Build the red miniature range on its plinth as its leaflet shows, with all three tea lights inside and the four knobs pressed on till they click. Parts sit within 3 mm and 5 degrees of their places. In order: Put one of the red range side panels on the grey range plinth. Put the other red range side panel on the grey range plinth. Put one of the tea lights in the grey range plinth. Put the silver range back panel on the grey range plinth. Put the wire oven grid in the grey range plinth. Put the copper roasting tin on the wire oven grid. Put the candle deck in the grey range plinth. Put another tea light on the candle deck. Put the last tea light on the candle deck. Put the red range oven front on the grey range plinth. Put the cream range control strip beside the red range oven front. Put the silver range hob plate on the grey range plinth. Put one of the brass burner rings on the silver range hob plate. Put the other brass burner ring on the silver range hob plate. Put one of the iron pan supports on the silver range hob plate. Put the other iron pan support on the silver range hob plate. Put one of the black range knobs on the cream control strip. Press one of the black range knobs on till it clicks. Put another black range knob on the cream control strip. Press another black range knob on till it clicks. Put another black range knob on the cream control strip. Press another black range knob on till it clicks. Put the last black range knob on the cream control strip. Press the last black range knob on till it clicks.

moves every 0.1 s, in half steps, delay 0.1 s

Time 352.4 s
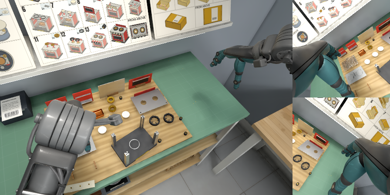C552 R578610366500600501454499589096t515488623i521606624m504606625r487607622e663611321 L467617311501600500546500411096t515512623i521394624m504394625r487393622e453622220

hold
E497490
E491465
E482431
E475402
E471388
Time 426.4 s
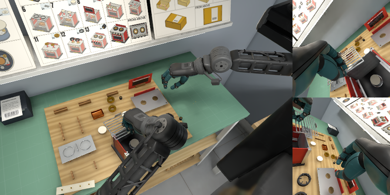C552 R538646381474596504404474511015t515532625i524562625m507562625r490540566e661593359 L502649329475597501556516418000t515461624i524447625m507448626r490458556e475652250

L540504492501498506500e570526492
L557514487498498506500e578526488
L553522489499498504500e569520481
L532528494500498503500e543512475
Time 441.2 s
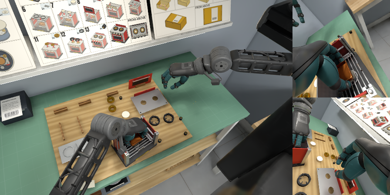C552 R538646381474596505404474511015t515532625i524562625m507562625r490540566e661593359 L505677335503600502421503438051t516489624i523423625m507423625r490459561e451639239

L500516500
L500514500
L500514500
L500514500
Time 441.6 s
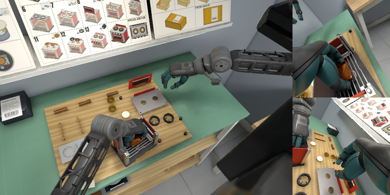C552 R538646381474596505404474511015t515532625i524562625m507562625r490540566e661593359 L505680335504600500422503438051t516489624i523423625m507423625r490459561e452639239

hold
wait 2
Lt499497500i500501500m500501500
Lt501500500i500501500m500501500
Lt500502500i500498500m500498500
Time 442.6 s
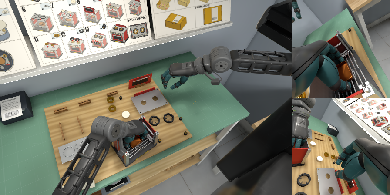C552 R538646381474596505404474511015t515532625i524562625m507562625r490540566e661593359 L505681335504600500422503438060t515493624i524418625m507418625r490459561e452640239

Lt499503500
Lt499501500r500500502
Lt500499500m499498500
hold
Lt500498500m499497500
Lt500498500
L502490501t500497500
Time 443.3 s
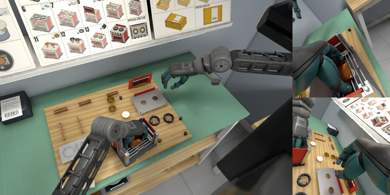C552 R538646381474596504404474511015t515532625i524562625m507562625r490540566e661593359 L505682335504600500422503438069t515498624i524413625m506413626r490460566e452640239

L502470501
L500444503t500497500
L498420503m501499499
L480412500500502500500t500488500i500512500m501511500
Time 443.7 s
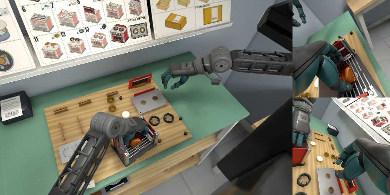C552 R538646381474596505404474511015t515532625i524562625m507562625r490540566e661593359 L505671335504600500422503438067t515494624i524413625m506411625r490460566e450638241

L451420496500504497500t500487500m500512500
L420440491498506499500t500488500i500512500m500512500
L399460489500508500500t500490500i500512500m500512500
L389480489500510500500t500491500i500507500m500512500
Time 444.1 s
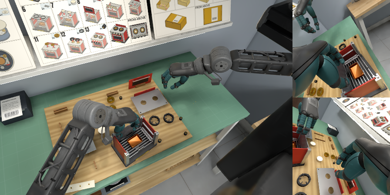C552 R538646381474596505404473511015t515532625i524562625m507562625r490540566e661593359 L491658333504600501419503441037t515480624i524429626m506427625r490460566e443631239

L385498488500510500500t500492500i500506500m500505500
L388518487500510500500t500497500m500504500
L393538487500510500500i500501500m500501500
L401556487500510500500t500497499i500502499m500504499r500500499
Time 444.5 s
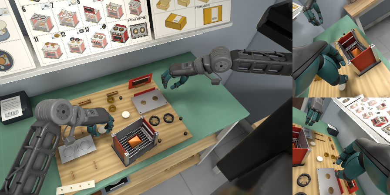C552 R538646381474596505404473511015t515532625i524562625m507562625r490540566e661593359 L471660331504600501416504447024t515473624i524434626m506434625r490460566e439626234

L408566487500508500500t500501500i500501500m500501500r500500501
L414572489499508502500t500497500i500502500m500502500r500500499
L418572490499508502500t500497500m500501500r500500498
L434566492502508501500t500499500i500499500m500499500r500500501
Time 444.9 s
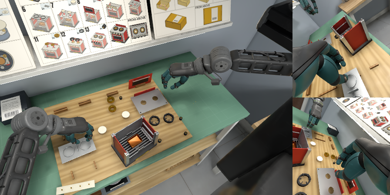C552 R538646381474596505404474511015t515532625i524562625m507562625r490540566e661593359 L450675329505600500412504453019t515470624i524436625m506436625r490460565e439626233

L462554495r500500501
L485538497499502502500
L496518499
hold
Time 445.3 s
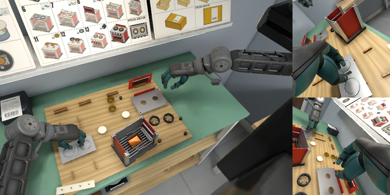C552 R538646381474596505404474511015t515532625i524562625m507562625r490540566e661593359 L445683328505600500411504455021t515471624i524435625m506435625r490460566e440628235

hold
hold
hold
L502512501502500501500
L503522502
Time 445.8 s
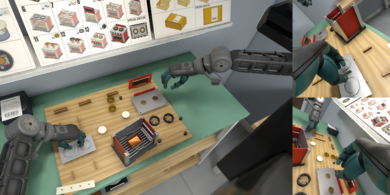C552 R538646381474596505404474511015t515532625i524562625m507562625r490540566e661593359 L445683328504600501411504455021t515471624i524435625m506435625r490460566e440628235

L505528504502502501500
L502522504
L500514500
hold
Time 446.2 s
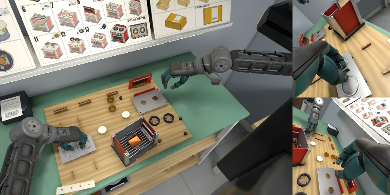C552 R538646381474596505404474511015t515532625i524562625m507562625r490540566e661593359 L445688329504600502411504455021t515471624i524435625m506435625r490460566e442629236

hold
Lt500496500i500505500m500505500
hold
Lt500496500i500505500m500505500
Lt500496500i500505500m500505500
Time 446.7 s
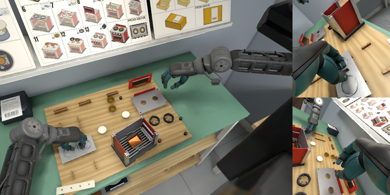C552 R538646381474596505404474511015t515532625i524562625m507562625r490540566e661593359 L445688329504600502411504455014t515468624i524438625m506439625r490460566e442629236

Li500506500m500505500
Lt500501500i500506500m500505500
Li500500499m500505500
L500502500m500503500
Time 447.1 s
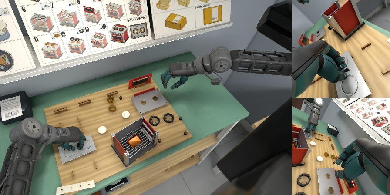C552 R538646381474596505404474511015t515532625i524562625m507562625r490540566e661593359 L445688329504600502411504455007t515466624i524444626m506444625r490460566e442629236

Lt500493499i499504499m500502499
Lt501487496i499508498m499505496r500500497
Lt501482494i498510497m499507495
Lr500500497
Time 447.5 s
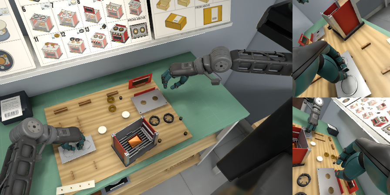C552 R538646381474596505404474511015t515532625i524562625m507562625r490540566e661593359 L445688329503600501411504455005t515466624i524446625m506445625r490460564e442629236

Lm500508496r500500497
Lt502483494
Lr500500497
L500498500
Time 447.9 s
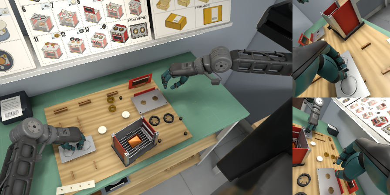C552 R538646381474596505404474511015t515532625i524562625m507562625r490540566e661593359 L445688329503600501411504455005t515466624i523446625m507446625r490460560e442629236

L500484500r500499497
L502470501
L502458501501500498500
L506452502501498498500i499506498m499505498r500499499
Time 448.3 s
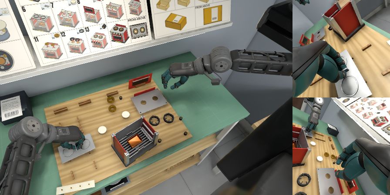C552 R538646381474596505404474511015t515532625i524562625m507562625r490540566e661593359 L446684329503600501411504455000t515462623i523448624m507448624r490459557e441628235

L519442504500496500500i499507498
L534430505498494499500r499499499
L545418506500494497500m499507497r499499499
L552414506501492498500
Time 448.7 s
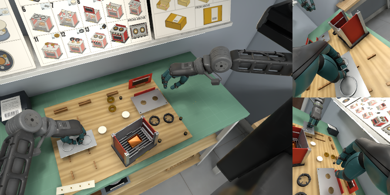C552 R538646381474596505404474511015t515532625i524562625m507562625r490540566e661593359 L450671329504600501412504453000t515462623i524448625m506447625r490458556e439626233

L566420508500492500500e490484497
L577432509500492500500
L589452510501492498500
L599470510500492497500
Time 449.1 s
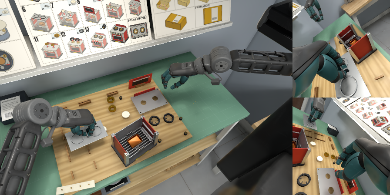C552 R538646381474596505404474511015t515532625i524562625m507562625r490540566e661593359 L464656331503600502415504448000t515462623i524448625m505448625r489457556e437624233

L606488511498492499500
L606494511500492500500t502486495i498508497m500506497
L606498511501492498500
L603500511501492498500
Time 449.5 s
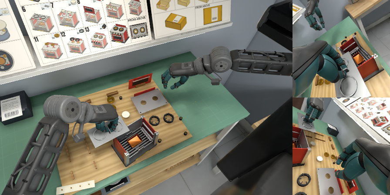C552 R538646381474596505404474511015t515532625i524562625m507562625r490540566e661593359 L486654333504600502418504443000t515462623i523448625m506448625r489457556e441628238

L592502510501494498500
L574504507500496500500
L546514504500496500500
L523522502
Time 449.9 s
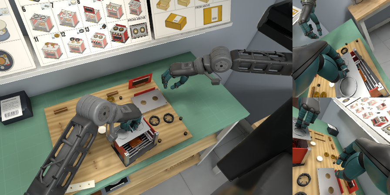C552 R538646381474596505404474511015t515532625i524562625m507562625r490540566e661593359 L503655334504600502421504439000t515462623i523448625m506448625r489457556e446633243

L507518500
hold
hold
hold
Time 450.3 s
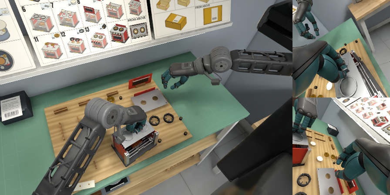C552 R538646381474596505404474511015t515532625i524562625m507562625r490540566e661593359 L505657335504600502421504439000t515462623i523448625m506448625r489457556e446634243

hold
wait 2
L498502499501498496500
L498504499503496490500
L500508497503496490500
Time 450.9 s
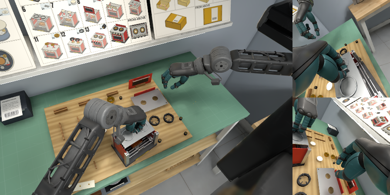C552 R538646381474596505404474511015t515532625i524562625m507562625r490540566e661593359 L505658335507600503422508438000t515462623i523449625m506448625r489457556e446634241

L501508498502496494500t503486495i498509496m500505498
L500510500500498497500
L500512500
L500512500
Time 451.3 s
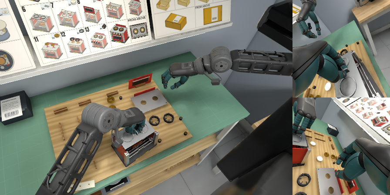C552 R538646381474596505404474511015t515532625i524562625m507562625r490540566e661593359 L505660334510599503423510436000t515462623i524449625m506447625r489457556e447635239

L502512501
L500512500
L500512500
L501508498
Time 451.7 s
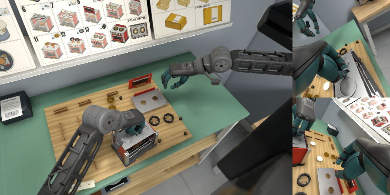C552 R538646381474596505404474511015t515532625i524562625m507562625r490540566e661593359 L505662335510599504423510437000t515462623i524449625m506447625r489457556e447635239

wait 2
L502506501
L500506503
L499508502
L497508498
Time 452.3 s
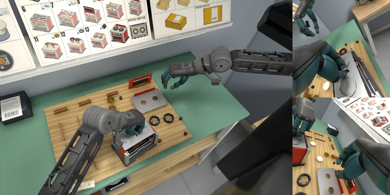C552 R538646381474596505404474511015t515532625i524562625m507562625r490540566e661593359 L505662335510599504423510437000t515462623i524449625m506447625r489457556e448635239

L498508496
L500510497500500500500
L501512498
hold
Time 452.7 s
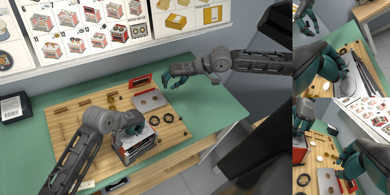C552 R538646381474596505404474511015t515532625i524562625m507562625r490540566e661593359 L505663335511599504423511437000t515462623i524449625m506447625r489457556e448636239

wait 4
L501504498
L500498497
L501498498
L500498500
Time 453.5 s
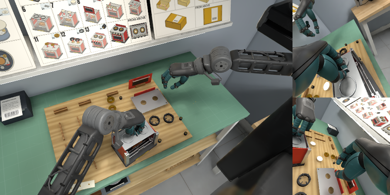C552 R538646381474596505404474511015t515532625i524562625m507562625r490540566e661593359 L505662335510599504423510437000t515462623i524449625m506447625r489457556e447635239

hold
hold
hold
hold
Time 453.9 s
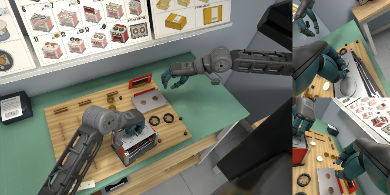C552 R538646381474596505404474511015t515532625i524562625m507562625r490540566e661593359 L505662335510599504423510437000t515462623i524449625m506447625r489457556e447635239

hold
L500494500500494500500
L500490500500490497500t503487496i497509496m499506497
L500494500500490497500
L498500499501492498500
hold
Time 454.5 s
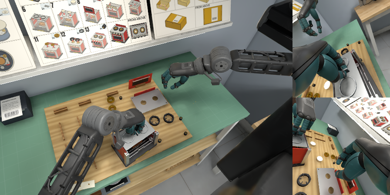C552 R538646381474596505404474511015t515532625i524562625m507562625r490540566e661593359 L505661335512599504427511432000t515463624i523449625m506447625r489457556e448636237

hold
hold
hold
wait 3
L500496503499502502500
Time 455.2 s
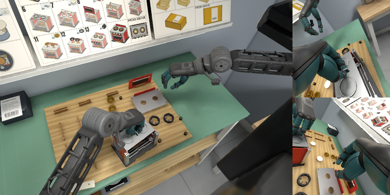C552 R538646381474596505404474511015t515532625i524562625m507562625r490540566e661593359 L505661335511599505428512431000t515463624i523449625m506447625r489457556e448636237

L502494504498504503500
L502498504498506503500
L502504501
hold
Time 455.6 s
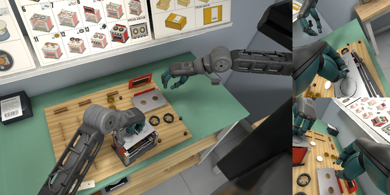C552 R538646381474596505404474511015t515532625i524562625m507562625r490540566e661593359 L505661335510599503426510434000t515463624i523449625m506447625r489457556e447635239

hold
hold
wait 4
L498502499499500502500
L498506499
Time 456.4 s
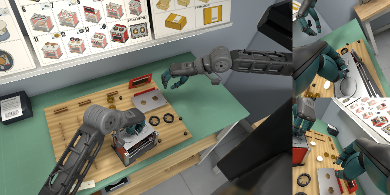C552 R538646381474596505404474511015t515532625i524562625m507562625r490540566e661593359 L505661335510599503426509433000t515463624i523449625m506447625r489457556e448635239

L498508499
L501506498
L501504498
L501502498
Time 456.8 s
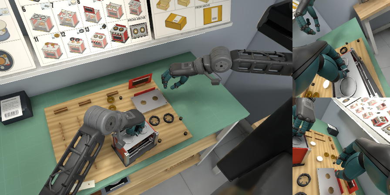C552 R538646381474596505404474511015t515532625i524562625m507562625r490540566e661593359 L505663335509600503426509433000t515463624i523449625m506447625r489457556e448636239

L502500501
L500500503
hold
L496502502
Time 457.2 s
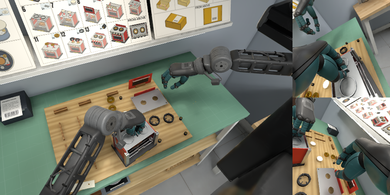C552 R538646381474596505404474511015t515532625i524562625m507562625r490540566e661593359 L505663335509600503426509433000t515463624i523449625m506447625r489457556e448636239

L496502499
L498502496
L501502498
L502504501
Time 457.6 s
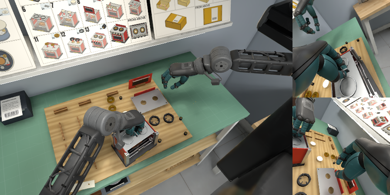C552 R538646381474596505404474511015t515532625i524562625m507562625r490540566e661593359 L505664335509600503426509433000t515463624i523449625m506447625r489457556e448636238

hold
hold
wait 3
L501506498
L503514500498500499500
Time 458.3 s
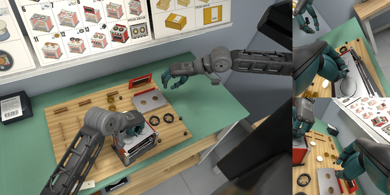C552 R538646381474596505404474511015t515532625i524562625m507562625r490540566e661593359 L505664335509600503426509433000t515463624i523449625m506447625r489457556e448636238

L503518500
L502516501
L500516500
L498516499
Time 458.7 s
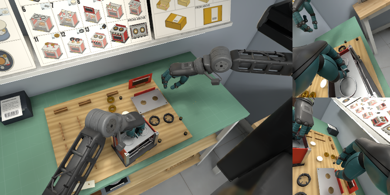C552 R538646381474596505404474511015t515532625i524562625m507562625r490540566e661593359 L505667335510600502426509433000t515463624i523449625m506447625r489457556e449637238

Lt502487495i498510495
hold
hold
L502500501t501493498i498505498m500503499
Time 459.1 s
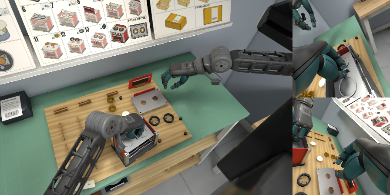C552 R538646381474596505404474511015t515532625i524562625m507562625r490540566e661593359 L505669335510600502426509433000t515463624i524450624m506448625r489457556e449637238

Lt500499500i499500500m500499500
L500500500t500502500i500498500m500498500
Lt500504500i500496500m500496500
Lt500507500i501490501m500492500r500501502
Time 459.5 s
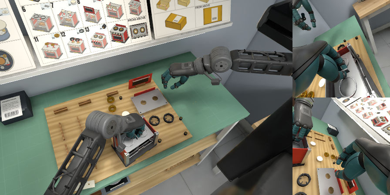C552 R538646381474596505404474511015t515532625i524562625m507562625r490540566e661593359 L505669335510600502426509433002t515464624i524448625m506446625r489457556e449637238

Lt500508501i500491501r501502506
Lt500508501r501503507
Lt500508501r500501506
Lt500508501r500500504
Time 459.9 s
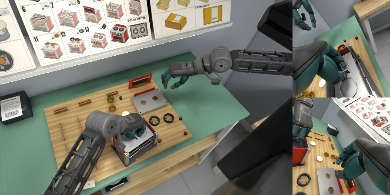C552 R538646381474596505404474511015t515532625i524562625m507562625r490540566e661593359 L505669335510599502426509433014t515467623i524438625m506438625r490460562e449637238

Lt500509502r500500503
hold
Lt500509502
Lt500509502m501500500
L498494496t500510502
